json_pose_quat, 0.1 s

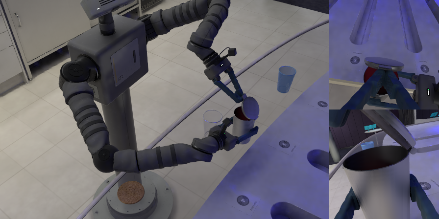R 664 26 116, 22 96 -18, 97 -23 -1, 79. L 633 18 242, 76 -9 -65, -11 -99 0, 0. Camera 989 -936 1063, -45 61 -66, 82 57 -4
{"right": {"position": [0.664, 0.026, 0.116], "rotation": [0.401, -0.602, -0.476, -0.501], "gripper": 0.079}, "left": {"position": [0.633, 0.018, 0.242], "rotation": [0.023, 0.906, -0.052, 0.419], "gripper": 0.000}}

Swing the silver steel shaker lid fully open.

{"right": {"position": [0.663, 0.027, 0.119], "rotation": [0.399, -0.600, -0.477, -0.503], "gripper": 0.055}, "left": {"position": [0.666, 0.015, 0.254], "rotation": [0.024, 0.906, -0.052, 0.420]}}
